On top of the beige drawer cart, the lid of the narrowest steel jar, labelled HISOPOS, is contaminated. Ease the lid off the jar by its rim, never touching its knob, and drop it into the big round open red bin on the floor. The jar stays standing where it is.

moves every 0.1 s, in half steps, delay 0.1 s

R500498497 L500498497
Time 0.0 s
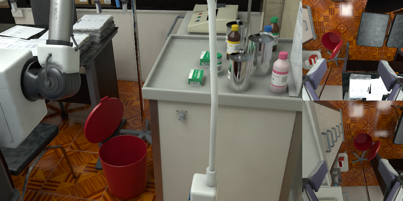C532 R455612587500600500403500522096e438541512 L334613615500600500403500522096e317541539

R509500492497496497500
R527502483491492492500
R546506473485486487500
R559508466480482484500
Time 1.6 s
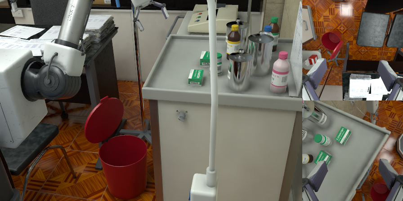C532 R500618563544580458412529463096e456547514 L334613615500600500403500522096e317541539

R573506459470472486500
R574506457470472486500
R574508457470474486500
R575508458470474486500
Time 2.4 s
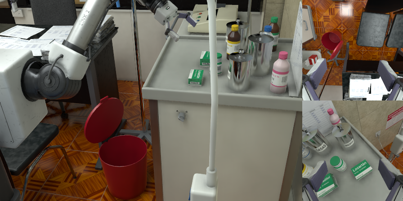C532 R529622548571553454437520425096e474552507 L334613615500600500403500522096e317541539

R574514460471472484500
R574522460473472486500 L497500497
R569534466475472487500
R561544470476474485500
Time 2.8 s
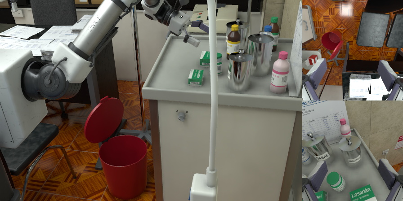C532 R544625541583538460453510412096e488558499 L334613615500600500403500522096e317541539

R549550478479476485500
R537548484483478486500
R522534489488484490500
R508516494
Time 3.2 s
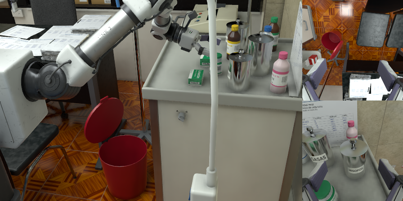C532 R554635537591526469468501405096e500569494 L334613615500600500403500522096e316541539

hold
hold
R496496499
R501498496
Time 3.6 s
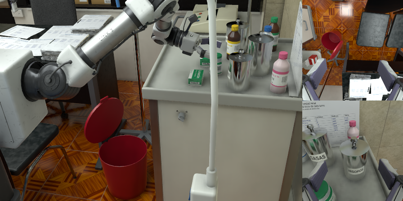C532 R555636537592524470469500405096e502572493 L334613615500600500403500522096e316541539

R516506490498500496500
R532514483498500490500
R545522477496500483500
R552524475494500479500
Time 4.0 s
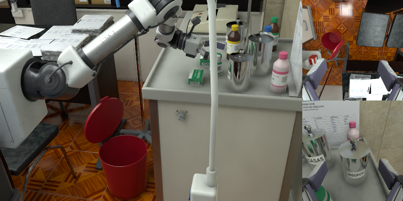C532 R559638535593520470469500405096e504575492 L334613615500600500403500522096e317541539

R552524475494500482500
R546520478496500486500
R535514485
R524510489
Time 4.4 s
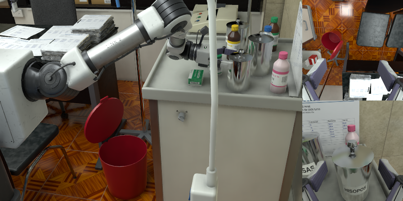C532 R569643531595509469469500405096e510584490 L334613615500600500403500522096e316541539

R511504493
hold
hold
hold
hold
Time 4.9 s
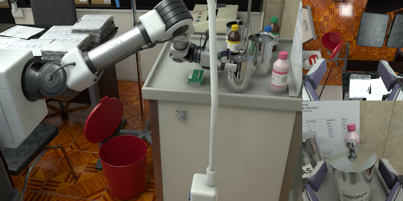C532 R572645530595509469469500405096e512587489 L334613615500600500403500522096e316541539

hold
R495494496
hold
R495494496
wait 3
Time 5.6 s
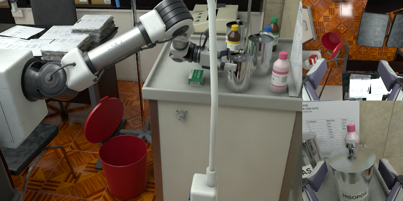C532 R571644530595509469469500405096e512587488 L334613615500600500403500522096e316541539

R498498499500500500485
hold
hold
hold
R497494497
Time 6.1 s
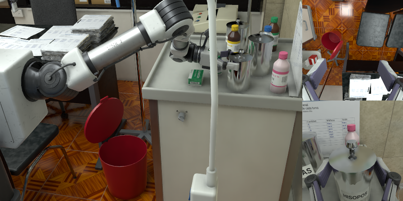C532 R572644530595509469469500405081e512587488 L334613615500600500403500522096e316541539

R497492497
hold
hold
hold
R497496497498500499469
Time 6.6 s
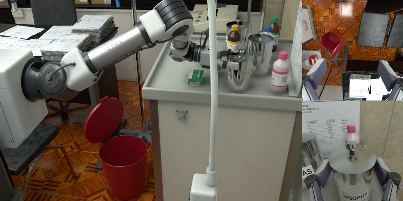C532 R572644530595509469469500405081e512587488 L334613615500600500403500522096e316541539

hold
hold
hold
R498496496502500501500
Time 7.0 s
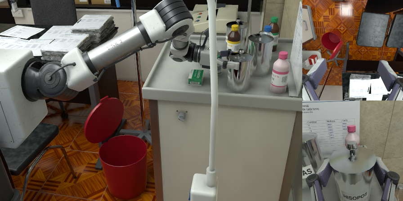C532 R571644530595508469469500405078e512587488 L334613615500600500403500522096e316541539

R497498497503500505500
R497500497502498510500
R496502499502498510500
R497502497504500508500
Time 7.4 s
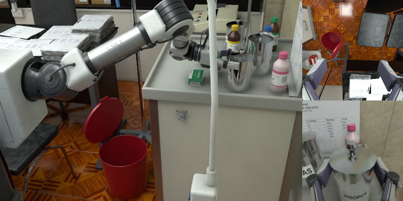C532 R572644530595512470470500405078e512586487 L334613615500600500403500522096e316541539

R497502497502500507500
hold
R498502499501500506500
R497502497501500506500
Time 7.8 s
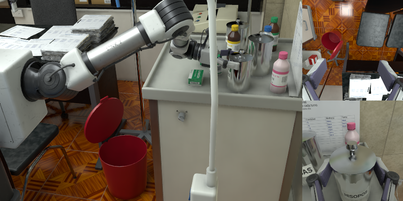C532 R571644530594515470469500405077e512586486 L334613615500600500403500522096e317541540

R497502497502500507500
hold
R498502499501500506500
R498502499501500506500
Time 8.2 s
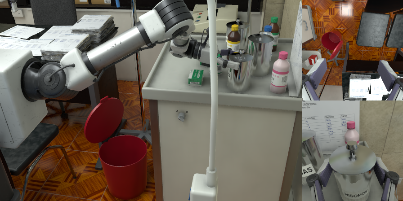C532 R571644530594517470469501405077e512586485 L334613615500600500403500522096e317541540

R497502497499498507500
R497502497502498507500
hold
R497502497501500506500
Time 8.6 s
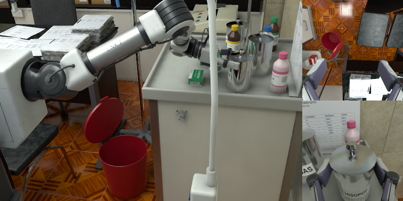C532 R571644530593519470470501405077e512585484 L334613615500600500403500522096e317541540

R497502497501500506500
R497502497499500507500
R497502497501500508500
hold
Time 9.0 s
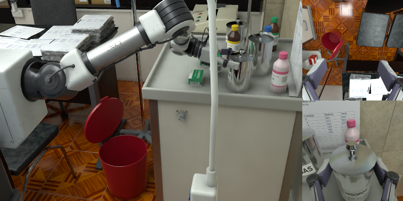C532 R571644530593521470469500405077e512585484 L334613615500600500403500522096e317541540

R497502497501500506500
R497502497501500506500
hold
R497502497502498507500
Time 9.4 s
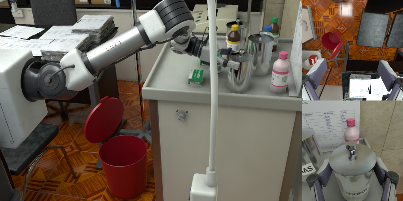C532 R571644530592523470469500405077e512585483 L334613615500600500403500522096e317541540

R497502497501498508500
hold
R497502497501500506500
R496502499501500506500
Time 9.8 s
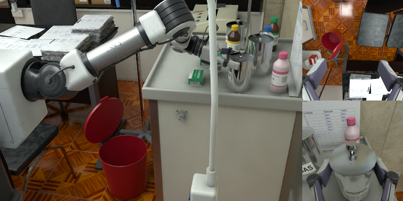C532 R571644530592526471470500405077e512585482 L334613615500600500403500522096e317541540

R496502499501500506500
R497502497501500506500
R497502497502500507500
R497502497501500508500
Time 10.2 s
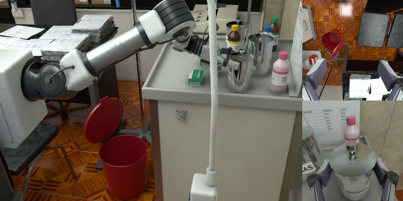C532 R571644530592528471469501405077e512584482 L334613615500600500403500522096e317541540

hold
R497502497501498506500
R497502497501498506500
R498502499499500507500
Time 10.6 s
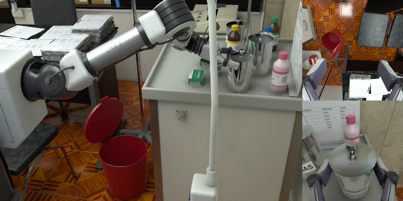C532 R571644530591530471469501405077e512584481 L334613615500600500403500522096e317541540

R497502497499500507500
R496502499501500506500
R497502497501500506500
R497502497502500507500
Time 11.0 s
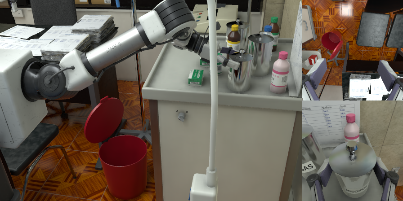C532 R571644530590532471469500405077e512584480 L334613615500600500403500522096e317541540

hold
R497502497501498506500
R497502497499498507500
hold
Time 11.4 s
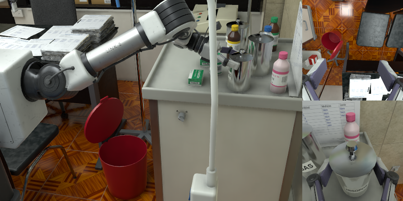C532 R571644530590534472470500405077e512584479 L334613615500600500403500522096e317541540

R497502497502500507500
hold
R497502497502500507500
hold
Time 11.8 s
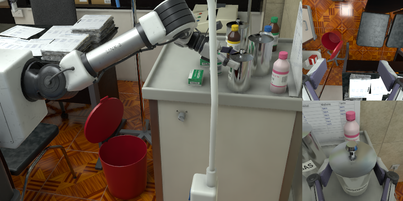C532 R571644530589537472469501405077e512584478 L334613615500600500403500522096e317541540

R496502499499500507500
R496502499501500506500
R497502497501500506500
R497502497502498507500
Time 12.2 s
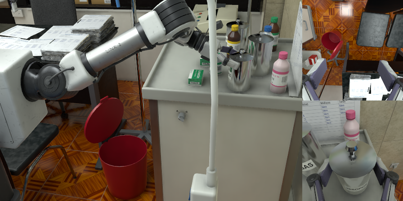C532 R571644530588539472469500405077e512583478 L334613615500600500403500522096e317541540

hold
R497502497502500507500
R497502497501500506500
R496502499499500507500
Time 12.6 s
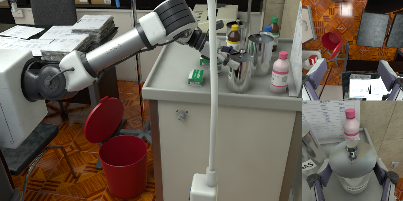C532 R571644530587541472469501405077e512584477 L334613615500600500403500522096e317541540

hold
R497502497502500507500
hold
R497504497502498507500
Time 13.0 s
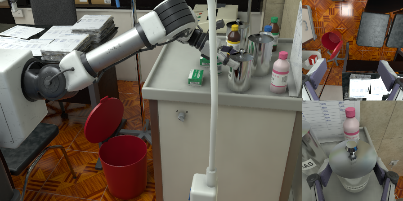C532 R571644530586543472469500405077e512583477 L334613615500600500403500522096e317541540

hold
R497504497501500506500
R498502499499500507500
R498502499501500508500
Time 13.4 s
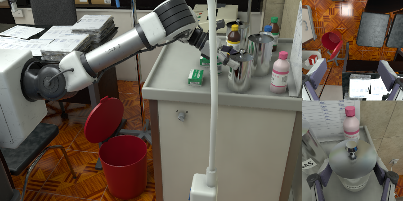C532 R571644530585545473469501405077e512583476 L334613615500600500403500522096e317541540

hold
R497504497
R497504497500500500500
R497504497498500499500
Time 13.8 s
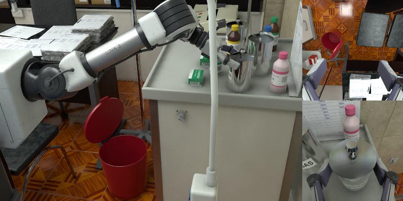C532 R571644530584546473469500405076e512583476 L334613615500600500403500522096e317541540

R498504499497500495500
R498504499497500495500
hold
hold
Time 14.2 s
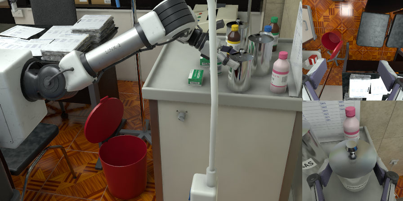C532 R571644531586543472469501405076e512583477 L334613615500600500403500522096e317541540

R500502497499500502510
R500502497498500499500
R501500496495498488500
R501500493492498475500
R501498493488500467503
R499494494489500466500
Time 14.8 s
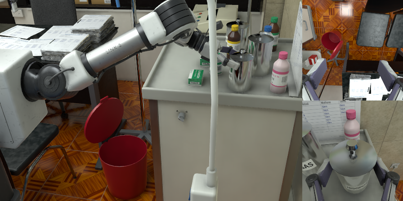C532 R571644530589536472470500405085e513584478 L334613615500600500403500522096e317541540

R498492499488500467500
R497494497490500468500
R498494496492500478500
R498496496
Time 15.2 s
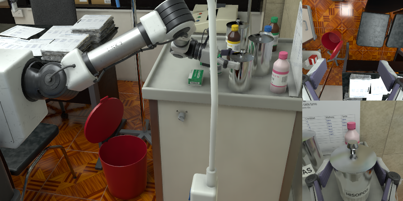C532 R572643530594513470470500405079e512586485 L334613615500600500403500522096e316541539

hold
hold
R497496497
hold
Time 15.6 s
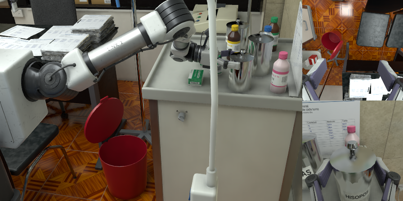C532 R572643530595509470470500405079e512587486 L334613615500600500403500522096e316541539

hold
hold
R497496497500500500470
hold
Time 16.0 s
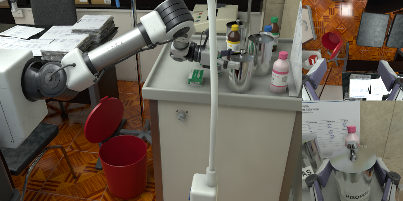C532 R572643530595509470470500405079e512587487 L334613615500600500403500522096e316541539

hold
hold
R497498497502502501500
R497500497504502508500
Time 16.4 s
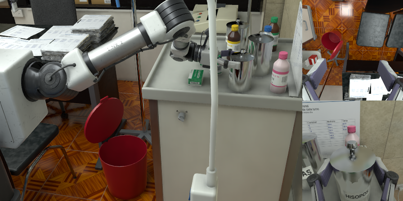C532 R572643530595509470470500405076e512587486 L334613615500600500403500522096e316541539

R494502498504500511500
hold
R497502497502500507500
R498502499502500507500
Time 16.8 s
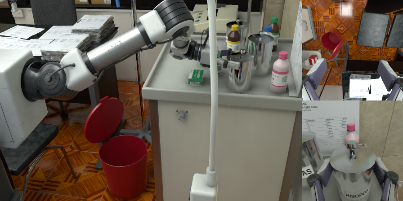C532 R572643530594513470469500405076e512586486 L334613615500600500403500522096e316541539

R497502497502500507500
R497502497502500507500
hold
R497502497502500507500
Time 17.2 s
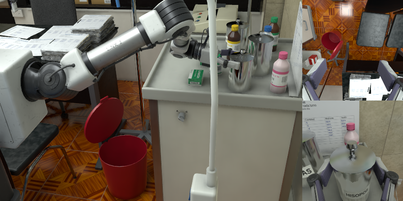C532 R572643530594515469469500405076e512586485 L334613615500600500403500522096e317541540

hold
R497502497502500507500
R497502497502498507500
R497502497502498507500
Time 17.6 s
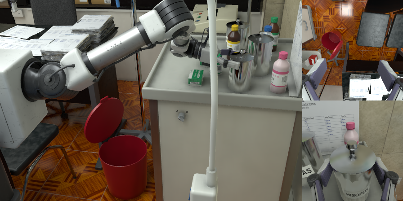C532 R572643530594517469469500405076e512586485 L334613615500600500403500522096e317541540

R496502499502500507500
R496502499502500507500
R497502500502500507500
R498502499502498507500
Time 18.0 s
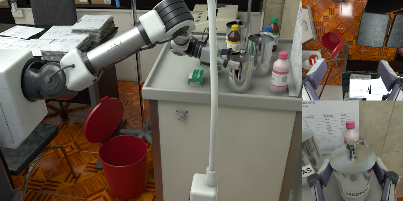C532 R572643530593519469469500405076e512585484 L334613615500600500403500522096e317541540

R497502497502498507500
R497502497502498507500
R496502499502500507500
R496502499502500507500
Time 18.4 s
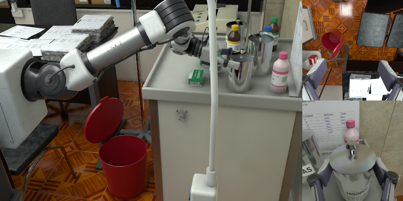C532 R572643530593522470469500405076e512585483 L334613615500600500403500522096e317541540

R496502499502500507500
R496502499502498507500
R496502499502498507500
R497502497502500507500
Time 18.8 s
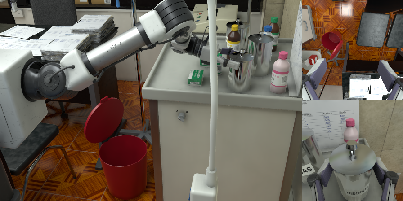C532 R571643530592524470469500405076e512585483 L334613615500600500403500522096e317541540

R497502497502500507500
R497502500502500507500
R497502500502498507500
R496502499502498507500
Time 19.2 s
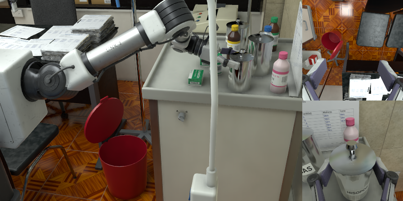C532 R571643530592526470469500405076e512585482 L334613615500600500403500522096e317541540

R497502497502498507500
R497502497501500508500
R496502499501500508500
R496502499502500507500
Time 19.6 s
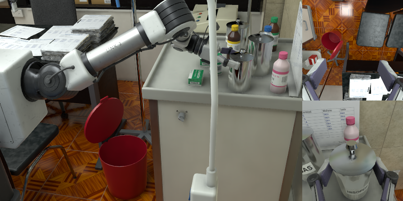C532 R571643530591528470469500405076e512584481 L334613615500600500403500522096e317541540

R497502497502500507500
R497502497502498507500
R496502499502498507500
R496502499502500507500
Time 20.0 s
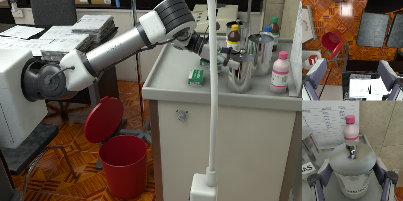C532 R571643530591530471469500405076e512584480 L334613615500600500403500522096e317541540

R496502499502500507500
R496502499502500507500
R496502499502498507500
R497502497501498508500
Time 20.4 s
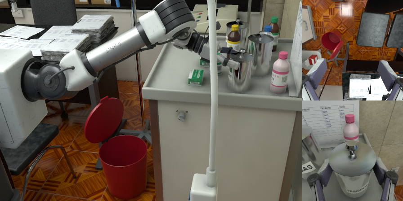C532 R571643530590532470469500405076e512584480 L334613615500600500403500522096e317541540

R497502497501498508500
R497502497504500508500
R496502499502500507500
R496502499502500507500
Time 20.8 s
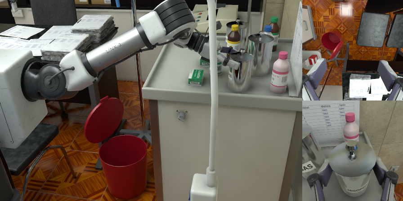C532 R571643530589535471469500405076e512584479 L334613615500600500403500522096e317541540

R496502499502500507500
R496502499502500507500
R497502497502498507500
R497502497504498508500
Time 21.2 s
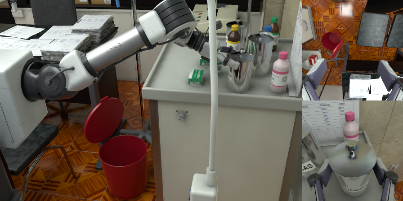C532 R571643530588537471469500405076e512583479 L334613615500600500403500522096e317541540

hold
R496502499502500507500
R496502499501500508500
R496502499502500510500
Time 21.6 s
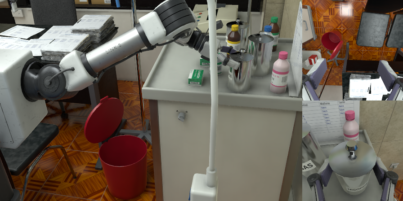C532 R571643530588539471469500405076e512584478 L334613615500600500403500522096e317541540

hold
hold
R496502499502500507500
hold
